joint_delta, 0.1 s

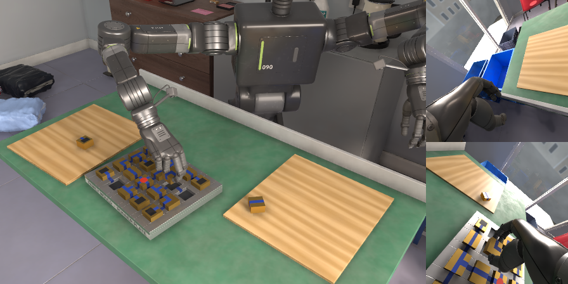R joints 127 72 -122 94 114 -49 -27, 527 -372 69, 0 0 -100, 77 64 0, 30, tips 15 24 124, 24 70 125, 6 69 125, -10 43 56, -22 42 51. L joints -35 126 49 115 79 -57 61, 524 251 141, 0 0 -100, -100 2 0, 38, tips 15 -20 124, 24 -73 126, 6 -73 126, -10 -40 66, -22 -39 60. Torso joints 183. Base. Camera 1321 -334 704, -82 7 -57, 9 100 0

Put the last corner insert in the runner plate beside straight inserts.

R493499501498505503491485t502522494i499489497m500489496r500499500l501500500 L500500500500500500500499t501501500m500500500r500500500l500500500 B500500500
